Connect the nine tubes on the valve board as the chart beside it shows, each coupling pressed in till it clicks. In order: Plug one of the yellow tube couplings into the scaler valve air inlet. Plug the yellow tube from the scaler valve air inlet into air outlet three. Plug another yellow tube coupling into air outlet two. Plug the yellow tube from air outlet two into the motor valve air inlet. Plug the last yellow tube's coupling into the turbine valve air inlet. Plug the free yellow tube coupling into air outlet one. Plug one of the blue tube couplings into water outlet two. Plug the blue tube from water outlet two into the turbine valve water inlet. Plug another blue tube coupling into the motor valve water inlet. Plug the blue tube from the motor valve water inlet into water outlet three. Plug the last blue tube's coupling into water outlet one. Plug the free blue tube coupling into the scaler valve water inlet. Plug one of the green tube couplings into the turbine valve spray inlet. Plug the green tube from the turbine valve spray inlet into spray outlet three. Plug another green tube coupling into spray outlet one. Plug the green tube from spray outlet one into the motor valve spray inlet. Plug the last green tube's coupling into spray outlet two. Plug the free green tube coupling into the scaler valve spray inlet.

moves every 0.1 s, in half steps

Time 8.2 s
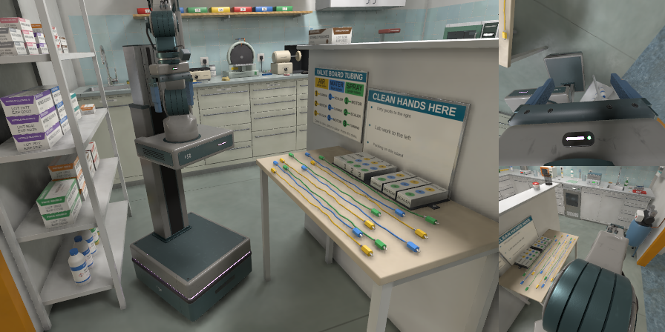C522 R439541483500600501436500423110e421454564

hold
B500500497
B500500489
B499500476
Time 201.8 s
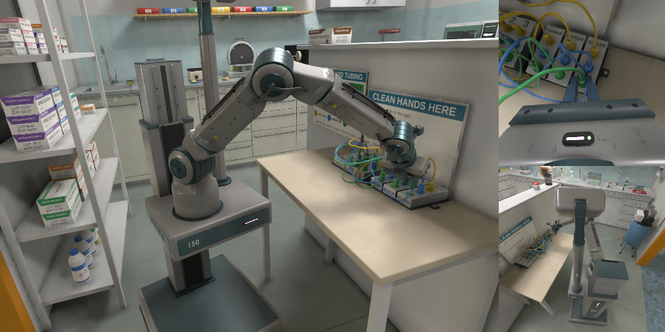C522 R617602461548577543567500426016e512514430

R502520499502500503500
R502524499
R500522500
R498522501
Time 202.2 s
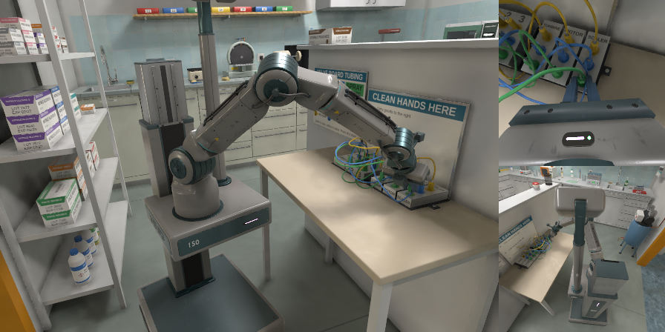C522 R617607461547577544567501426016e514517428

R499524498
R500528500
R500534500500500503500
R500532500
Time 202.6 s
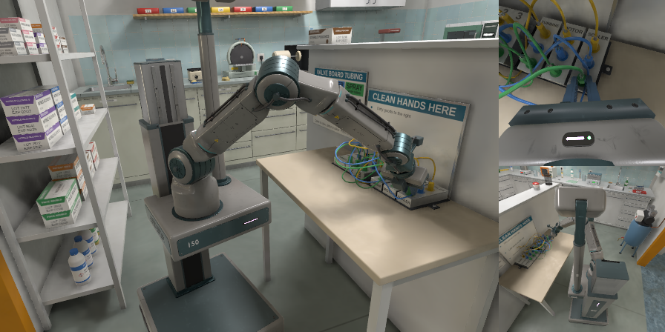C522 R617609461548576544567501426016e514519427

R500520500
R500510500
R500498500
R500496500
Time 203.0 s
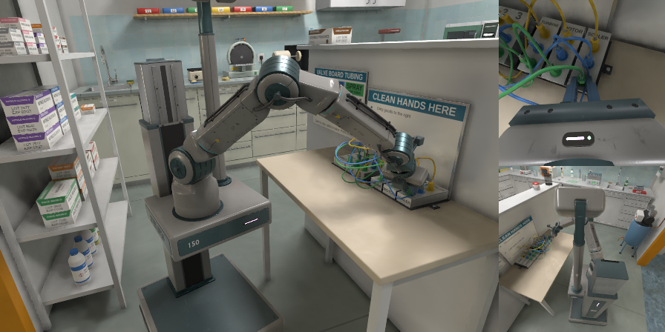C522 R617609461547577544567502426016e514518427

hold
hold
R498496501500500500510
R498496501500500500508
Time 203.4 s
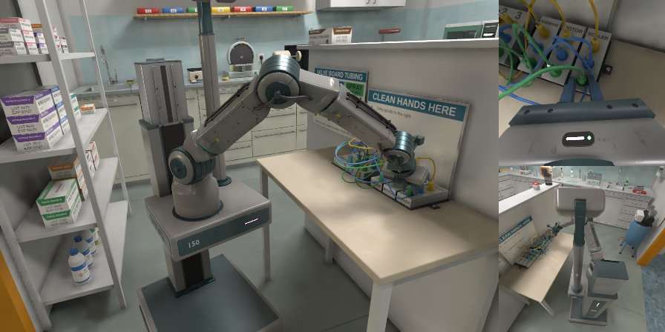C522 R617608461546577544567502426026e515518428

hold
R499502498
R495494494
R485476486
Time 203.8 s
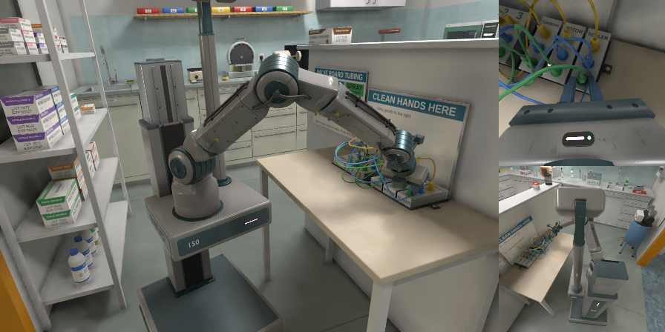C522 R616607460546577544567502426024e514517428

R472456476
R462440466
R456430458
R450424453
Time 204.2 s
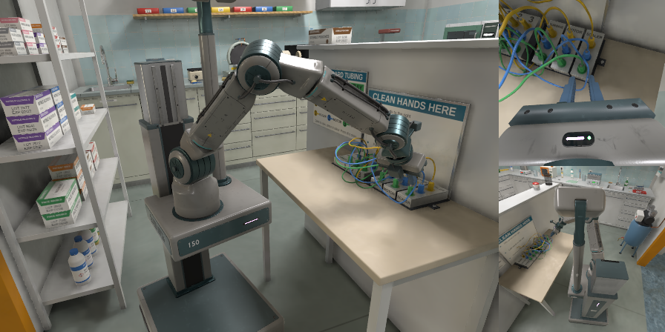C522 R608594452547577543567502426024e504509427

R441426451e432450506
R433436450
R424450452
R414464452
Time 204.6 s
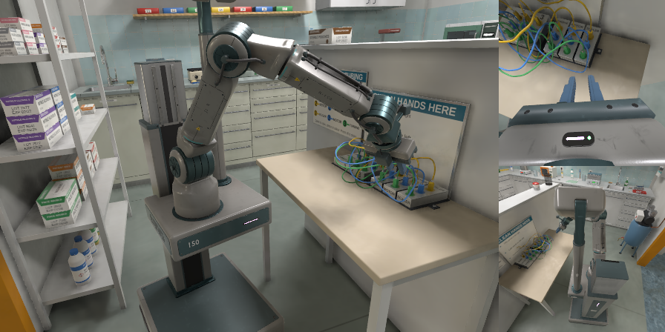C522 R593582442547577543567502426024e489500427

R412476458500500500521
R417484469
R435490479500500500522
R454492485
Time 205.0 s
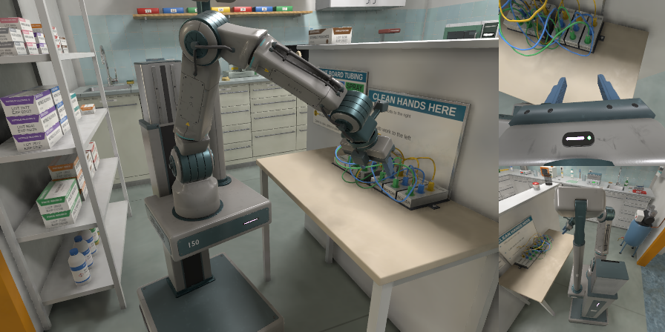C522 R578578435547577543566501425060e475493430

R474496492
R489498496
hold
hold
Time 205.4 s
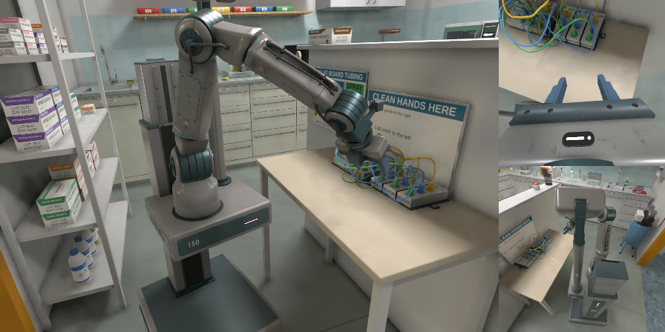C522 R576578435547577543566501425060e473492431

hold
hold
hold
hold
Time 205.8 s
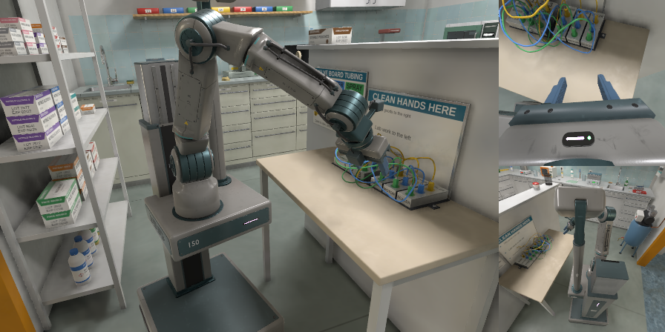C522 R576578435547577543567501425060e473492431

hold
hold
hold
hold
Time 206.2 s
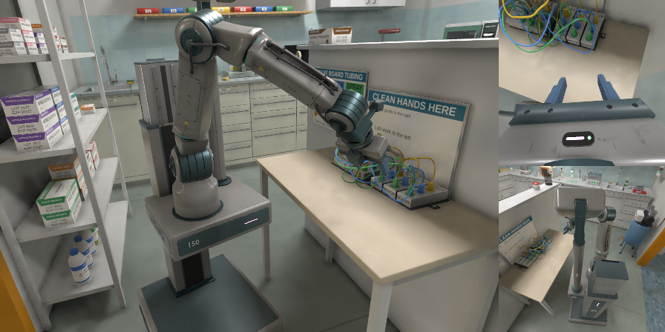C522 R576578435547577543567501425060e473492431

done
